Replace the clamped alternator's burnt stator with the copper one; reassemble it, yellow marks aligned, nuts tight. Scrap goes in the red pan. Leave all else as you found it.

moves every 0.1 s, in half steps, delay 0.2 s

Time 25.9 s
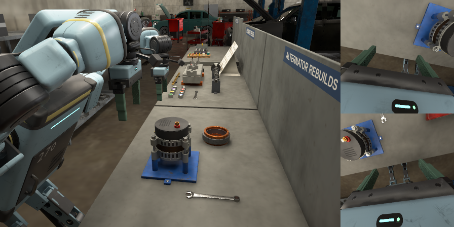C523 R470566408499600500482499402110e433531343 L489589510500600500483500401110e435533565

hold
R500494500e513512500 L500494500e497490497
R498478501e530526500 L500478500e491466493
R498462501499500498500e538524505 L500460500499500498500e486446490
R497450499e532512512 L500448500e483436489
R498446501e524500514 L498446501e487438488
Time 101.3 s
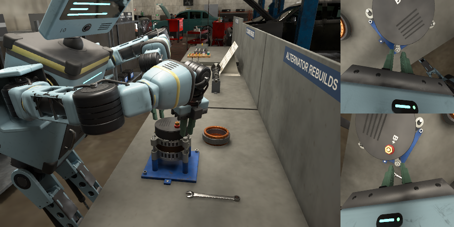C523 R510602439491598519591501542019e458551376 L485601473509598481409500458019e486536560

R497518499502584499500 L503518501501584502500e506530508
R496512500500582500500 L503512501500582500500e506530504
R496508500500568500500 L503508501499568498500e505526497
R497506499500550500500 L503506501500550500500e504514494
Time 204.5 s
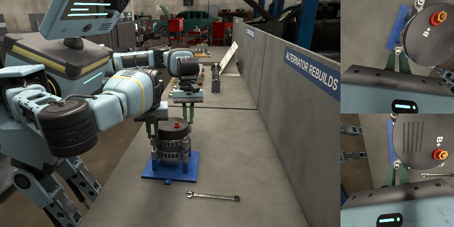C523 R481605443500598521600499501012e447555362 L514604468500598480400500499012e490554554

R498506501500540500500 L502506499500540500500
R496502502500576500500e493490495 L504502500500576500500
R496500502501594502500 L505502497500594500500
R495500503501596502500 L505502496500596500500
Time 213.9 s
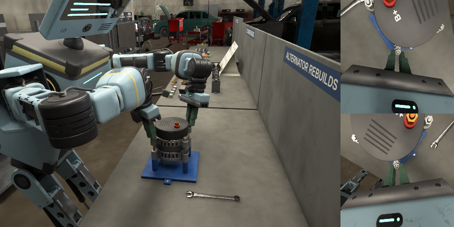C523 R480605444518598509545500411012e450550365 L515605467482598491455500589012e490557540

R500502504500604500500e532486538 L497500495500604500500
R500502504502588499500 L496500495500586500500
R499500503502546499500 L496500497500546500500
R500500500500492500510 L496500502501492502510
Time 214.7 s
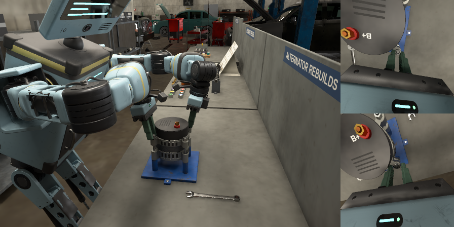C523 R480605445521598499500499400019e453549369 L515605467480598500501500600013e489556534

R502500495501400502500 L498500505500400500500
R503500496500402500500 L497500504500402500500
R504500498500402500500e486510485 L497500504498402501500e502494546
R505500497500400500500 L497500504498402501500
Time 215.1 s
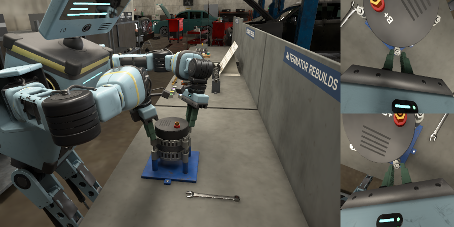C523 R480606444516598513560500420019e447552363 L515605468484598488440500580019e490557545

R505500497500400500500 L496500502500402500500
R504500498500402500500 L496500500501402502500e498486523
R502500499499428498500 L498500501500426500500
R502500499499466498481 L498500501500466500481
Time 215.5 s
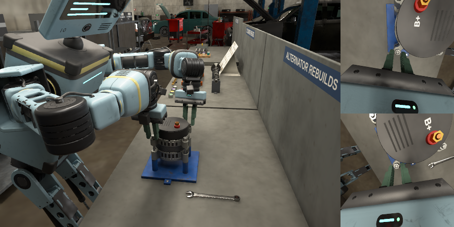C523 R481606443503598521598501481019e447554362 L514605468496598480402500520019e490554553

R498502501500516500500 L500502500501518502500
R496500502500564500500e493488495 L502500499501564502500
R496500502500592500500 L504500498500590500500
R496500502500598500500 L504500498498598501500
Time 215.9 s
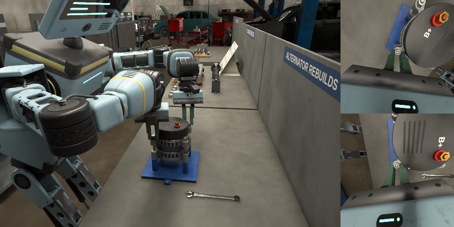C523 R481606443503598520599500483012e446554362 L514605468496598480401500517014e490555552

R497500504500600500500 L503500496498600501500e500504460
R497502504500598500500 L503500496500598500500
R497502504500598500500e519482520 L500500496500598500500
R498502505500598500500 L500500496500598500500
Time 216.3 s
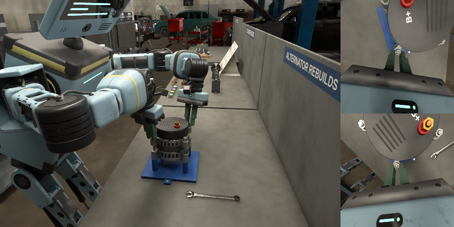C523 R480606444515598514568500427012e448551363 L515605468485598486431500573014e490556544

R500502504499600498500 L500500496500600500500
R501502506499602498500 L497500495500602500500e492492451
R501502506500602500500 L497500495500602500500
R502500504502570499500e519490524 L496500497500572500500
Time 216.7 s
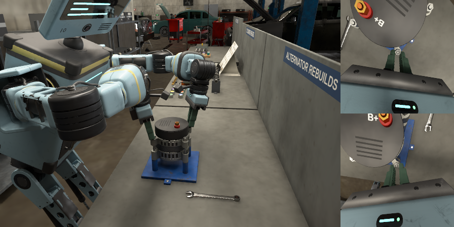C523 R480606445520598500501500400012e454548370 L515605467479598500499500600014e489556533

R501500502502526499510 L497500499500526500510
R502500499500470500507 L499500503502468499505
R500500496500422500500 L500500504500422500500e508502534
R500500496500400500500 L499500503500402500500
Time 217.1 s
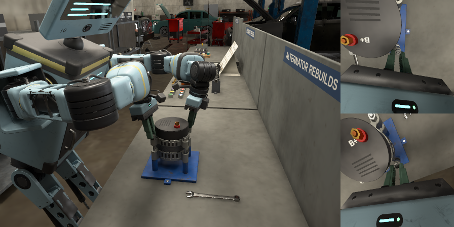C523 R480606445519598492465500407020e455547373 L515605466481598508536500593021e488556531

R500500496500398500500e468514462 L501500506500398500500
R500500496500400500500 L498500505500400500500
R502500495500402500500e473510473 L498500505500400500500e505498551
R503502496500402500500 L497500504500400500500
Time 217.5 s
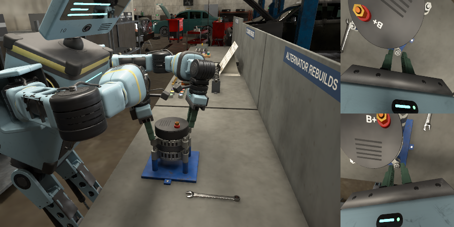C523 R480606444519598509543500410019e449550365 L515605467482598491457500591019e490557541

R503500496500400500500 L497500504500402500500
R505500497498400501500e496510495 L495502504500402500500e500490538
R506500499498402501500 L496500502500400500500
R504500500500408500500 L496498500498408501500
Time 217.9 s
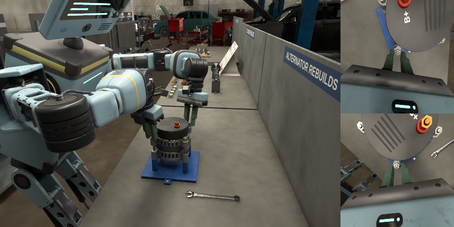C523 R481606443508598519592500462019e446553362 L514605468492598482408500539019e490555551

R502500499500440500500 L496500502498442501500
R502500499500484500481 L500500500500486500481
R498500501500538500500e494490496 L502500499501538502500e501500493
R496502502499578498500 L504500498501578502500
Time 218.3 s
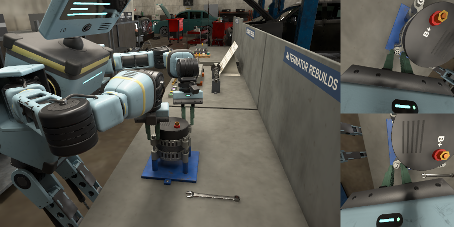C523 R482606443498598521600501505019e447555363 L513605468501598479400500496018e490554554

R496500502499596498500 L504500498501594502500
R496500502500600500500 L503500496500598500500
R496502502500598500500e506484508 L503500496500600500500e500504458
R497502504502598499500 L500500496500600500500
